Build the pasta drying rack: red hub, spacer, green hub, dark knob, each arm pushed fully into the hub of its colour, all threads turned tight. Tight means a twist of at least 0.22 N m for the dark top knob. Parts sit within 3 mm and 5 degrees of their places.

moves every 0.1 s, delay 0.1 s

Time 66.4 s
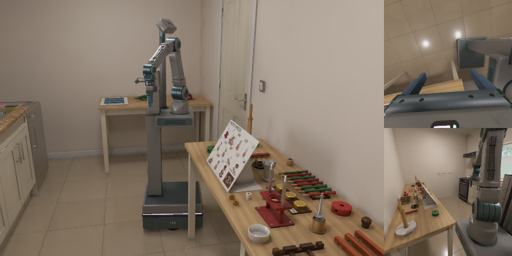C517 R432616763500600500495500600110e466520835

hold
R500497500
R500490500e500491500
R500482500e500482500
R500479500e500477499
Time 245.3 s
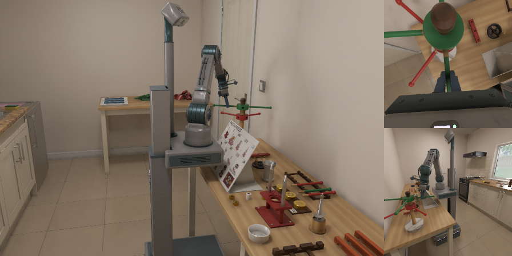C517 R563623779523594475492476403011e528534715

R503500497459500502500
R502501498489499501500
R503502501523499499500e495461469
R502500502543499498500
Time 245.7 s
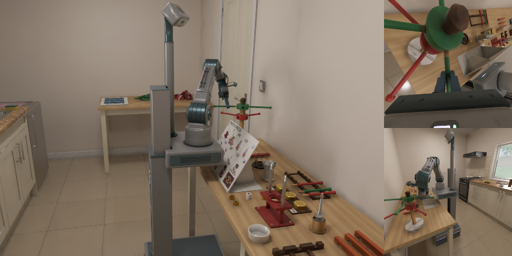C517 R563624779521588457491458410011e529543723

R503500502547499497500
R504500504546500496500
R503499504545501496500
R503498502542501497500
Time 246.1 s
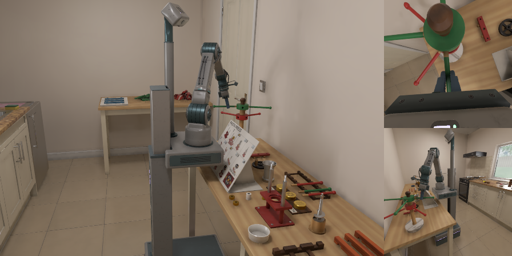C517 R563624780527596511492513401011e526525704

R504498502538501497500
R502498501527501498500
R501500499501501500500e496500499
R503500497478501501500e510507511
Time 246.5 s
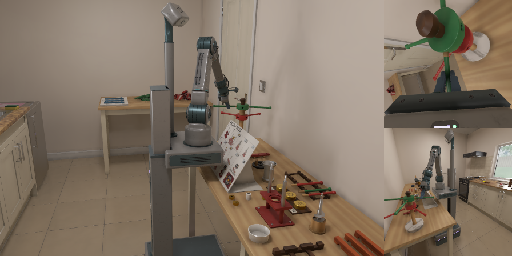C517 R564624781530582548493552415011e520517692

R504501496464501503500
R502501495459500503500
R501501495456500503500
R502500495454500503500
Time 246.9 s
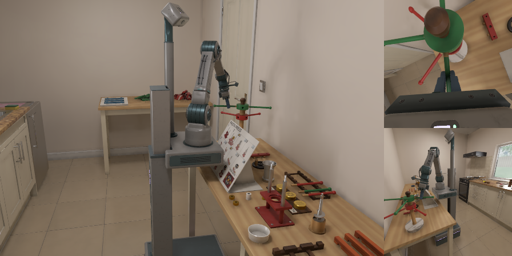C517 R564624780526596506491508401011e525523700

R502499495453500502500
R503499495453499502500
R502499497473499501500
R502501499508500499500e496486490
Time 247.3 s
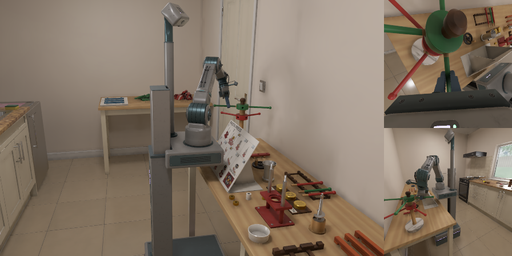C517 R564623779520581445492446416011e531550728

R502501501535499498500
R502500501546499497500
R503500503547500497500
R503500504545501497500
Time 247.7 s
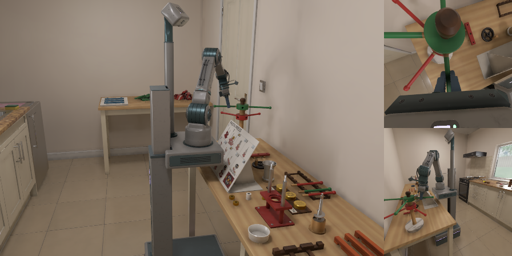C517 R564624779524596489492490401011e528533713

R503498503543501496500
R503498503540501497500
R502498502535501498500
R502499500511501499500e490496495
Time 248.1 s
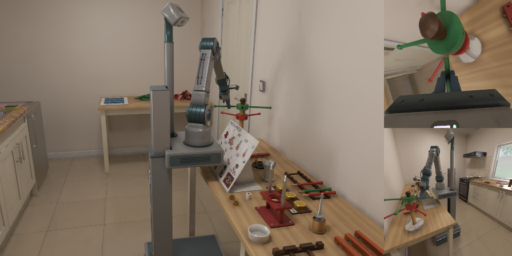C517 R565624781530582548493552415011e521517692

R502500497483501501500e505505509
R503501496464501502500
R502501495458500503500
R502501495456500503500
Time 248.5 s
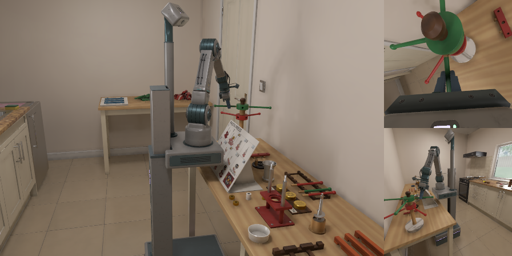C517 R565624780528594522491525403011e524520696

R502500495454500503500
R502500495453500502500e507561565
R502499495453500502500e505574566
R502499496470500502500e503552542
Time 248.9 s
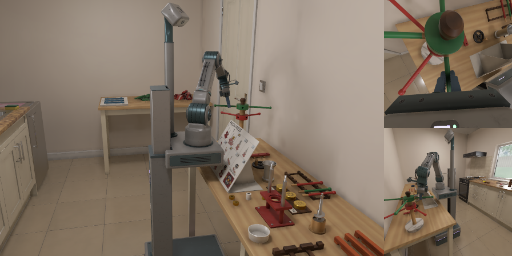C517 R565623778521586454492455411011e530545725

R503501499504500500500
R504501501533499497500
R503500501546499497500
R503499501539499497500
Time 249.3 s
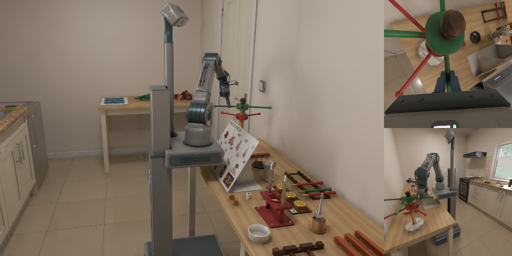C517 R565624779523593471491472404011e529540720

R502499502521500498500
R502500501
R502500500501501499500
hold
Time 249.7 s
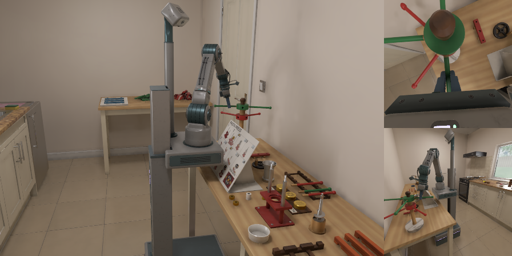C517 R565624779525597497491499400011e527527706

hold
R503499499500500499517
hold
hold
hold
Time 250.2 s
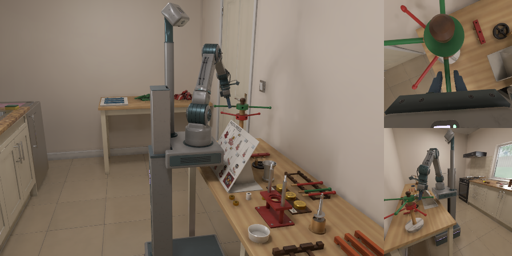C517 R566623779525597497491499400028e527527706

R499499500
R496489500500501500500
R494478498500503500500
R499474486500512500500
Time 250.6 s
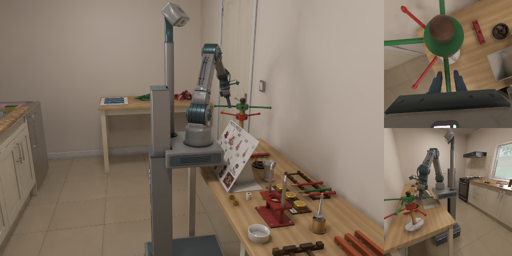C517 R566622779525597497491499400028e526526705

R509478470500522500500
R522488453500530500500
R529497443500534500500
R533504438500535500500e503490480
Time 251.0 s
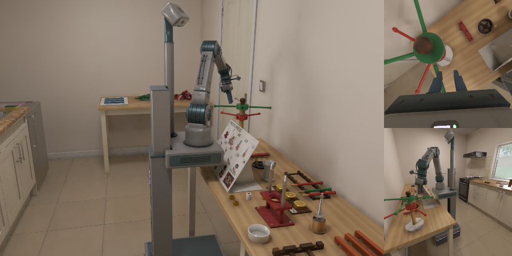C517 R570614765523597489459500409028e525520696

R533508439500534500500e504492483
R532512440499533500500e507494487
R532515440499532500500e511497490
R533518441500531500500e513499492
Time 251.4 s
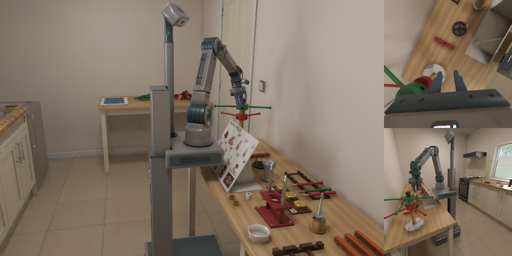C517 R582617740516597479421500438028e528518690

R533520442500531500500e515501494
R532522443500530500500e518504498
R531523444500529500500
R531524444500529500500
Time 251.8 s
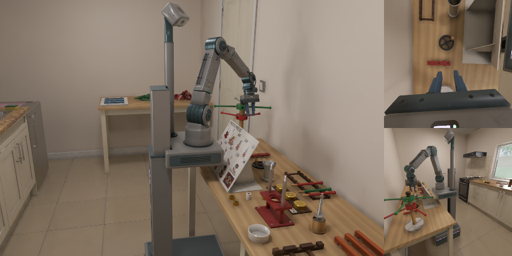C517 R595626716505597475403500477028e535519688

R531525444499529500500
R531527445499528500500
R531528447500527500500
R530529447500527500500
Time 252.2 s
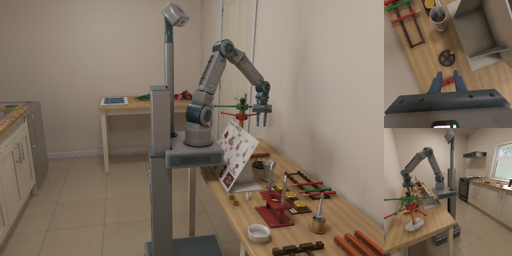C517 R607636693495597474402499518028e548524688

R530530447500527500500e540522501
R530531448500526499500e542525498
R530532448500526499500e544528493
R530532448500526500500
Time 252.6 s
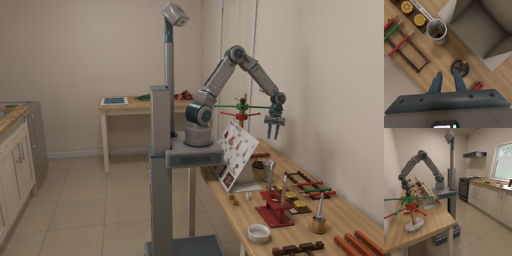C517 R619649671486597478415499553028e565534686

R530532448500525500500
R530532449500524500500
R529533449500524499500
R530533449500523499500
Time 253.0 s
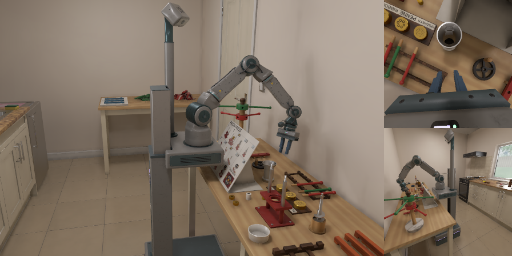C517 R629661653479596484436499577028e579544680

R530532449500522500500
R530529450500521500500e532544468
R528527452500520499500
R522520462500515499500
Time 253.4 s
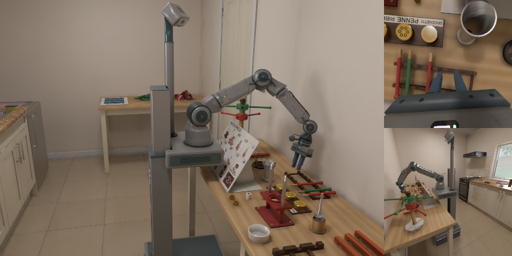C517 R642675629474596492468499595028e597566662

R516513472500511499500
R509506486
hold
hold
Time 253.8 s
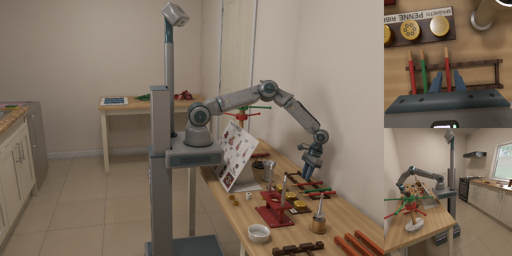C517 R647680619474597496481499598028e600573656

R500499501499500500500
R500500500
hold
hold
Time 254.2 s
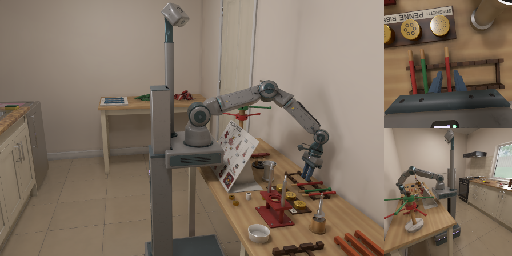C517 R648680619474597495481500598028e600573656

hold
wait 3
R500510500
R500521500
R499525500
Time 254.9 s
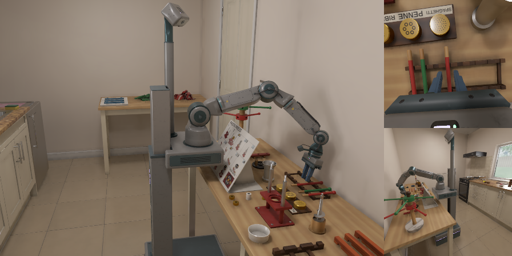C517 R647684619474597495481500598028e600576656

R500521500
R500513500
R500508500500500500472
R500503500
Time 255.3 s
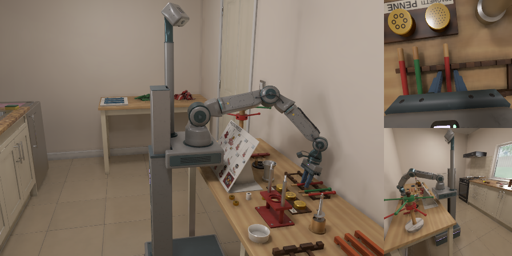C517 R647690619474596495481500598026e602580655

hold
hold
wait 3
R500489501501499500500
R498478503501496500500
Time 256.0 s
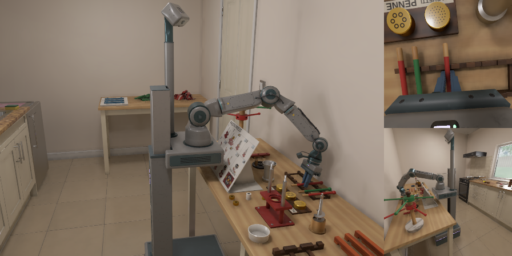C517 R647691619474596495481500598011e602580655

R492469512500486500500
R483467524499476500500e483460528
R476464537500468500500e474451538
R471463544500465500500e467448538
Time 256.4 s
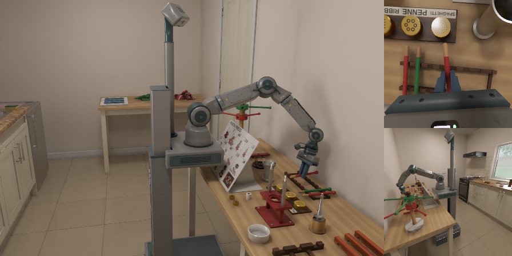C517 R643678626476597490458500591011e598568660

R470464548500464500500
R469466550500463500500
R469468551500462501500
R468469552500462501500
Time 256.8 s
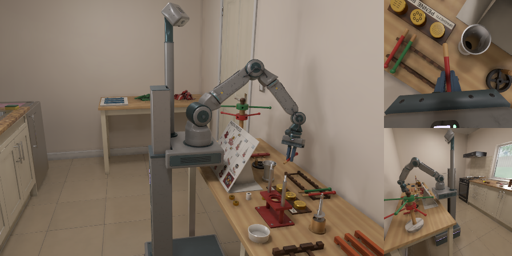C517 R631664646485597480418500557011e583547675

R469472553500462500500
R469474554500461500500
R468476555500459501500e453471512
R468478556500458501500
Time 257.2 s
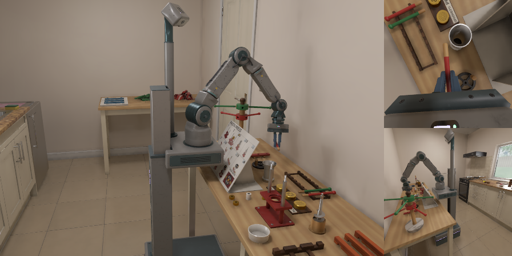C517 R617651671500597475400500498011e559528684

R468481557500457500500
R467483557500456500500
R466486558500455500500
R466489560500454500500
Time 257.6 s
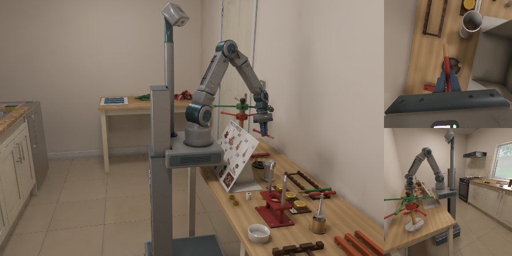C517 R606645692514597478416499446011e546522685

R466492560500453500500
R465495560500453501500
R463498559501453501500
R462500559501452500500
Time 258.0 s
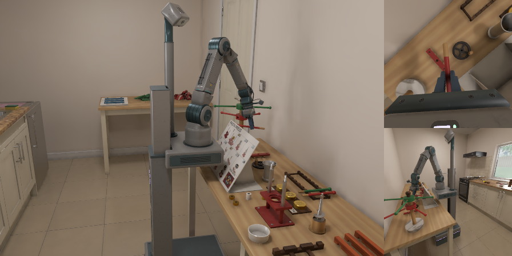C517 R591642720525597493476499403011e535517684

R460501559501453500500e491501507
R458502558500454500500
R456502555500457500500
R457500549500462501500
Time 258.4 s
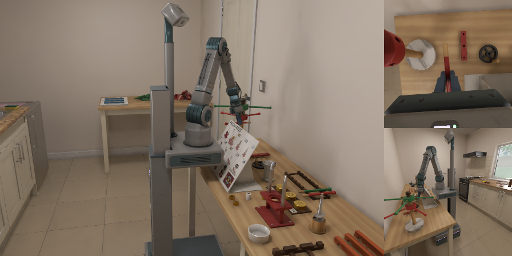C517 R576642741525597508533499406011e533518687

R464498537501471501500
R474497525501481501500
R487498512501491500500
R496499504
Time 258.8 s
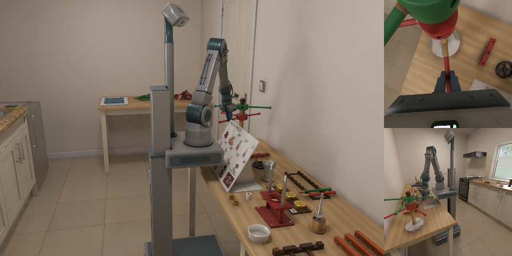C517 R563641756520597517566500425011e533519690

hold
hold
R501500505500502500500
R502500510500504500500
R503500510500504500500
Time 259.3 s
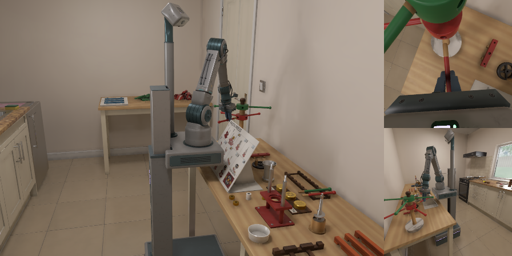C517 R563641756520597517565500424011e533519690

R504500506
R505499503
R505500503
R505501504
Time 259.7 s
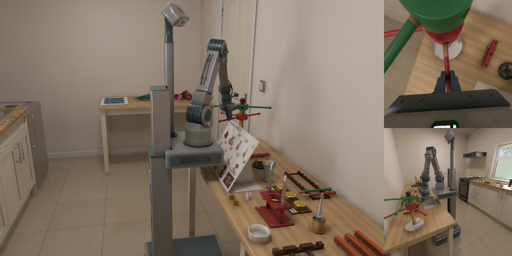C517 R565641759520597516563500422011e534521692

R506501505
R507500506
R507499506
R506500505
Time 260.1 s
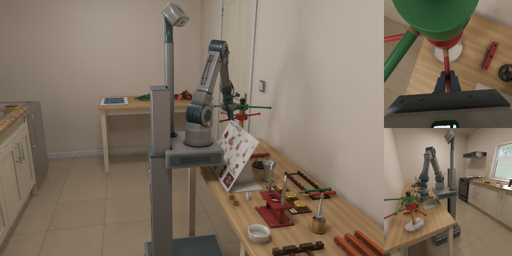C517 R567642761520597516563500422011e536522694

R505500504
R503500503
R502499502
hold
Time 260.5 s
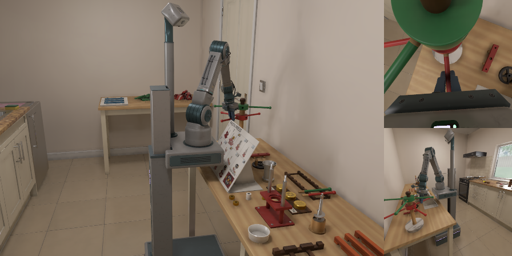C517 R569642763520597516563500422011e537523694

R501500501
hold
hold
R501500501500500500517
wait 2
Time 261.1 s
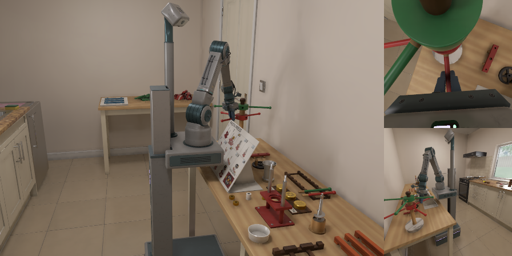C517 R570642763520597516562500422027e537523695

hold
R498493498
R496483495
R499477486500507500500
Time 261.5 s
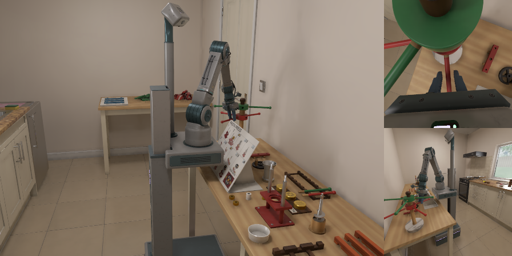C517 R569640763520597516563500422028e536521692

R508479473500517500500
R520487460500527500500
R531496449500534500500
R536503441499537500500e496494488
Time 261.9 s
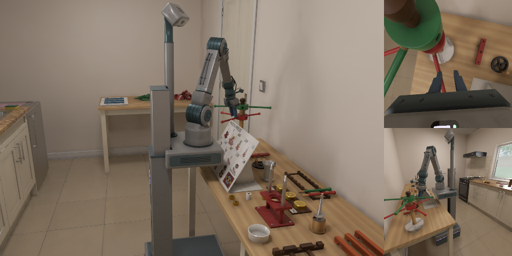C517 R574633751524596510539500408028e532517685

R538507439499538500500e499496492
R537509440500537500500
R537511440500537500500
R536513440499536500500
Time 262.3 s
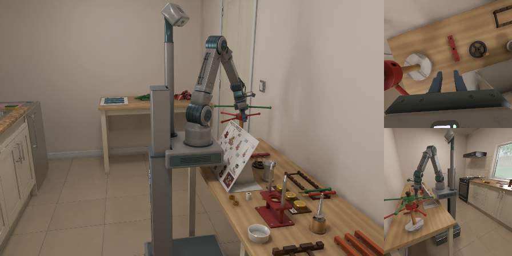C517 R588636726526597497487500401028e534516681

R535514440499536500500
R534515441499536500500
R534515441499536500500
R533516441499536499500e526512505
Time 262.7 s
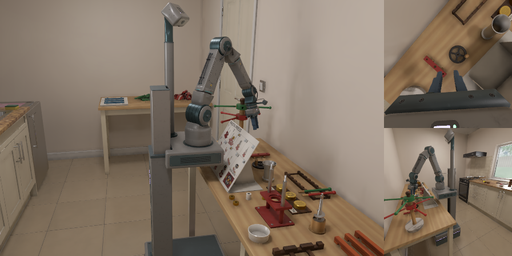C517 R600641704521597485445499417028e539518681

R533517441500536499500e529514504
R532517441500535500500e533516502
R531518441500535500500
R530519442499536500500
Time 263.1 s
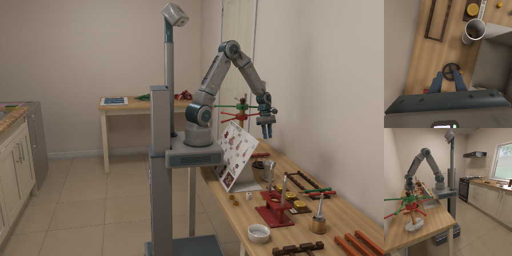C517 R615649676509597476408499460028e556525682

R530519442499536500500
R530519442500535500500
R529520442500535499500
R528521442500535499500
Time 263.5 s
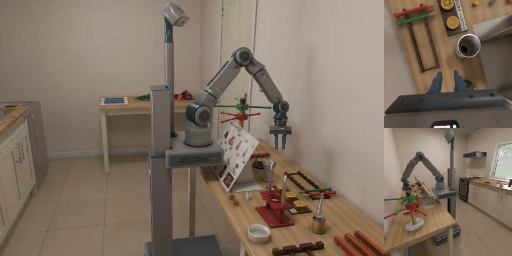C517 R626657652496596474401499510028e573536676

R528521443500535500500
R528521443500535500500e539539475
R527522443500535499500
R526522444500535499500
